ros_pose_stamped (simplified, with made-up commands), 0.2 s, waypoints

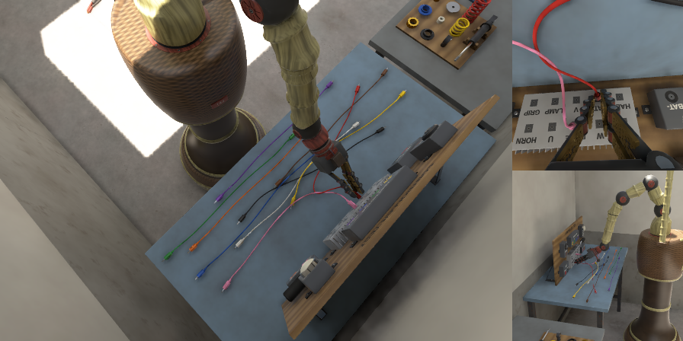R 664 210 81, 80 18 -57, -20 98 3, 12. Base. Camera 679 -135 1046, -25 12 -96, 55 83 -4
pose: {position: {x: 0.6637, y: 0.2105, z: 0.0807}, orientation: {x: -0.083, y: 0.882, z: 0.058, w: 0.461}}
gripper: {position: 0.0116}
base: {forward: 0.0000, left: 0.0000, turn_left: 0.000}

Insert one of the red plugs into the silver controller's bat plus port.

pose: {position: {x: 0.6730, y: 0.2122, z: 0.0868}, orientation: {x: -0.075, y: 0.857, z: 0.064, w: 0.507}}
gripper: {position: 0.0000}
